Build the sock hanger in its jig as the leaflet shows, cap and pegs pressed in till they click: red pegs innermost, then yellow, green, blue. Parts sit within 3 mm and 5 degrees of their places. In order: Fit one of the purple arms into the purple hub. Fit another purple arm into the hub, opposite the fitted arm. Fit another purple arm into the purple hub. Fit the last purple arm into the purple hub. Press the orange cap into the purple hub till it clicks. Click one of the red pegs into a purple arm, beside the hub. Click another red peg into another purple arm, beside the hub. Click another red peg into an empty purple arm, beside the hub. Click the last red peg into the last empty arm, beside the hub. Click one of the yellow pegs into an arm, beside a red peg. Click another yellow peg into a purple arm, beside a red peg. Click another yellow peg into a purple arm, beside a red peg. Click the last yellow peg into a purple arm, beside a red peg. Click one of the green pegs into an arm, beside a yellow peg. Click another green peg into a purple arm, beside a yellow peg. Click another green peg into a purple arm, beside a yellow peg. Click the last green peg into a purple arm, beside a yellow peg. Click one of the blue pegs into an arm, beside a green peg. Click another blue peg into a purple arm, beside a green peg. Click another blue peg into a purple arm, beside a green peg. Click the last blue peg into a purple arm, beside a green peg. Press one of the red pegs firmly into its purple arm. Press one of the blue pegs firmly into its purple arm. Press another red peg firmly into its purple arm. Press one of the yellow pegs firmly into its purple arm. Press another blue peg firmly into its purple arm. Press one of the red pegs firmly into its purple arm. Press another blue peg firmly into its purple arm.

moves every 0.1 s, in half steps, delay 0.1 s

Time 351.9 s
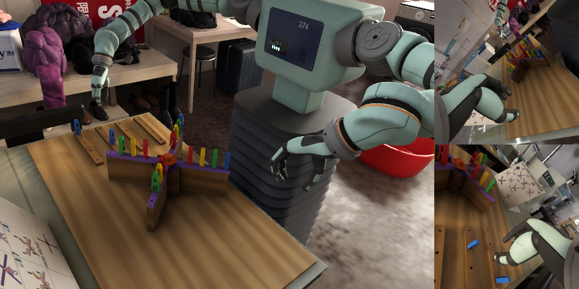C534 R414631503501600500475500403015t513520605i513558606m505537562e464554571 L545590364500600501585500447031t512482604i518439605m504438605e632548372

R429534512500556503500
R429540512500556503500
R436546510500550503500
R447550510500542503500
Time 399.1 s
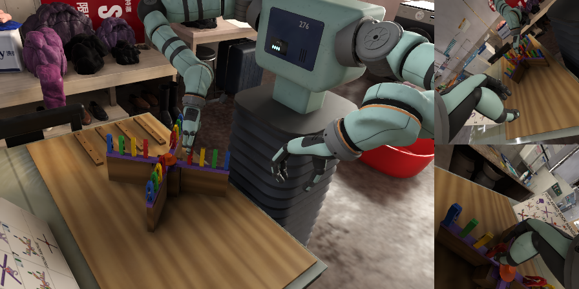C534 R495631444500600500479500402015t512520605i513559605m505537562e457557521 L545590364500600501585501447031t512482604i518439605m504438605e632548372

R566466494500492500500
R587478491500490500500
R587492491500490500500
R577504493500492500500
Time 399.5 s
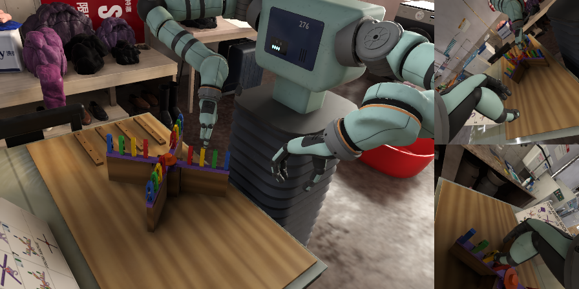C534 R509624442500600500484500401015t512520605i513559605m505537562e459555511 L545590364500600501585501447031t512482604i518439605m504438605e632548372

R554510496500494500500
R528510501
R510508504
R503504503
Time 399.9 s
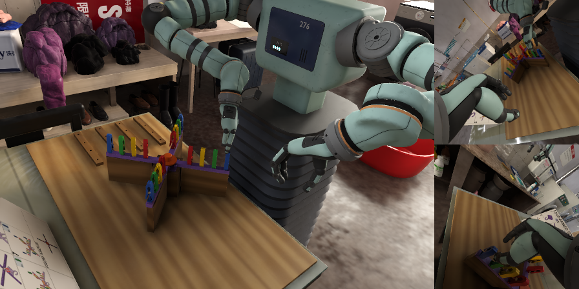C534 R521626441499600500488500401015t512520605i513559605m505537562e463560502 L545590364500600501585501447031t512482604i518439605m504438605e632548372

hold
R500500503
hold
hold
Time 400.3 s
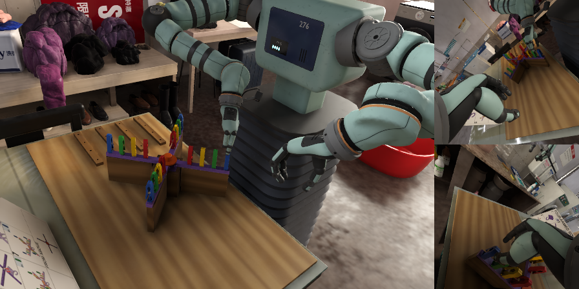C534 R522627441500600500488500401015t512520605i513559605m505537562e464561502 L545590364500600501585501447031t512482604i518439605m504438605e632548372

hold
R502506504
R502516507
R500522506
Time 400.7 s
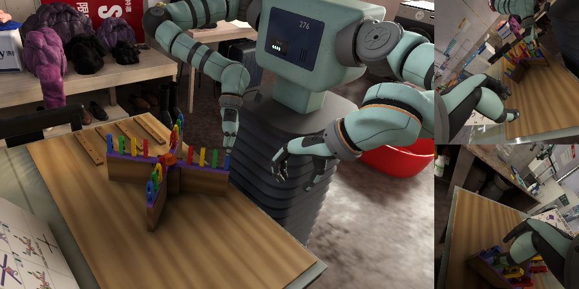C534 R522628441500600500488500401015t512520605i513559605m505537562e464562502 L545590364500600501585501447031t512482604i518439605m504438605e632548372

R500522503t500504499i500498500
R500518503t500506499i500496500
R500512503t500506500i500496500
R500506503i500496500e501500498
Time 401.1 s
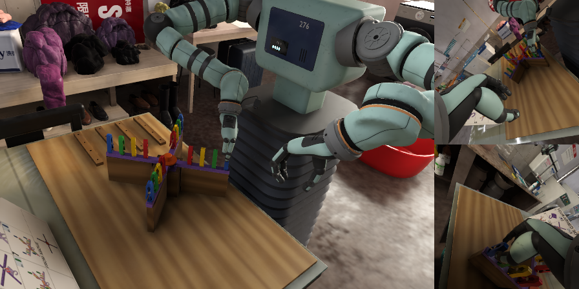C534 R522633441500600500488500401010t512524604i513556605m505537562e465566503 L545590364500600501585501447031t512482604i518439605m504438605e632548372

R500502503t500503500i500496500
Rt500504500i500496500
Rt500501500i500499500
R500498503t501505499i501496499
Rt501509497i501492497m500500497
Rt501511496i501490496
hold
Rt501511497i502490497m500500497
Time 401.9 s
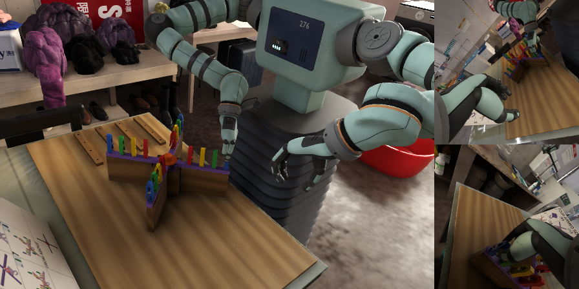C534 R522634441500600500488500401005t513527604i513552605m505537560e465566503 L545590364500600501585501447031t512482604i518439605m504438605e632548372

R502496504500498500500
Rt501508498i501492498
Rt500502499i500497499m500500501
Rt500499500i499500500m500500502
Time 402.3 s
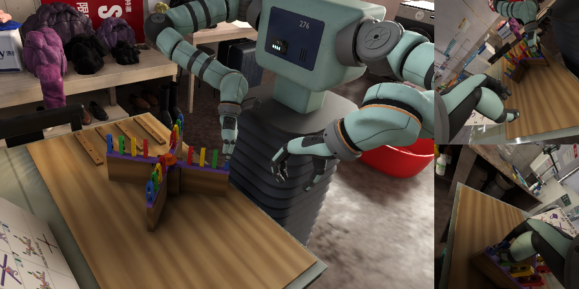C534 R522634441500600500489500401005t513528604i513553605m505537557e465566503 L545590364500600501585501447031t512482604i518439605m504438605e632548372

Rt500499500i500501500
Rt500498500i500502500
Rt500498500i500502500
Rt500497500i500503500
Rt500496500i500502500m500500501
Ri500502500m500500502
hold
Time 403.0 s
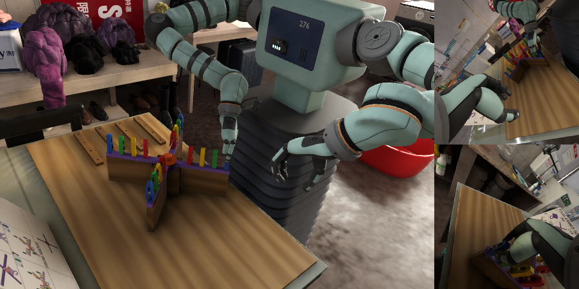C534 R522634441500600500489500401012t512523604i513557605m505537559e465566503 L545590364500600501585501447031t512482604i518439605m504438605e632548372

Ri500501500m500500502
hold
R500494503
R500480503
R497466503
